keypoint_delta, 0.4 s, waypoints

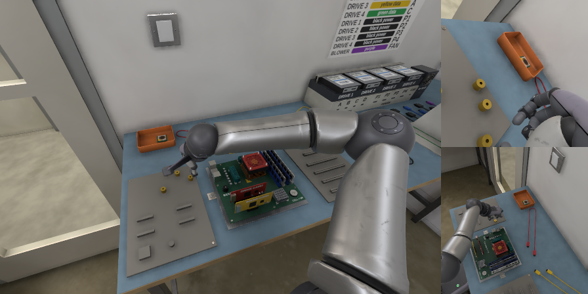R -89 432 386, 0 100 0, -45 0 89, 15, tips 14 20 90, 14 57 92, 5 37 63, -8 34 56. Base. Head -30 42. Camera 476, 0 67 74, 100 0 0

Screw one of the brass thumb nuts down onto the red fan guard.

R501508500496500504500500496t500502500i500500500m500500500r500499501 B501501500 E499500
